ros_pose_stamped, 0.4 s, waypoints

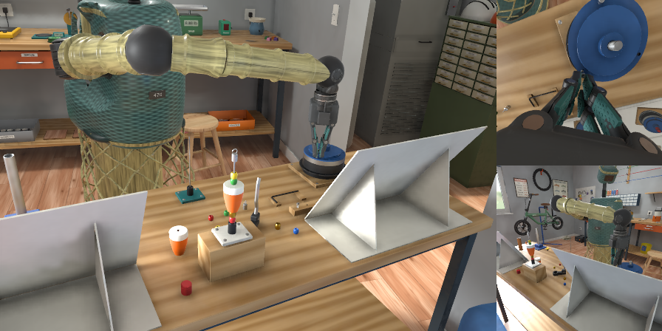R 704 283 117, 1 0 -100, 67 74 0, 7. Camera 1502 -578 613, -72 54 -44, 58 81 5
pose: {position: {x: 0.7036, y: 0.2830, z: 0.1167}, orientation: {x: 0.359, y: 0.933, z: 0.002, w: 0.002}}
gripper: {position: 0.0067}

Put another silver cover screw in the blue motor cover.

pose: {position: {x: 0.7036, y: 0.2833, z: 0.1118}, orientation: {x: 0.359, y: 0.933, z: 0.002, w: 0.002}}
gripper: {position: 0.0001}
